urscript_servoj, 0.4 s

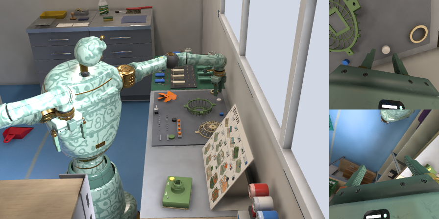R joints 147 61 -103 125 -101 123 -159, 378 -259 278, 0 0 -100, 0 100 0, 110. L joints 91 91 -85 45 127 -103 -2, 301 780 72, -1 0 -100, -21 98 0, 48. Torso joints 229. Base. Camera 1520 -798 1113, -63 59 -50, 69 72 -3
servoj([2.5687, 1.0647, -1.8032, 2.1731, -1.7612, 2.1535, -2.7785]) # right
rq_move(0) # right
servoj([1.5850, 1.5872, -1.4870, 0.7887, 2.2221, -1.8008, -0.0267]) # left
rq_move(143) # left
set_torso([0.229])
set_base([0.000, 0.000, 0.0000])

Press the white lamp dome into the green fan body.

servoj([2.5683, 1.0637, -1.8040, 2.1721, -1.7615, 2.1537, -2.7789]) # right
servoj([1.5172, 1.5399, -1.5354, 0.6948, 2.2578, -1.6958, -0.0698]) # left
set_base([0.000, 0.000, -0.0002])
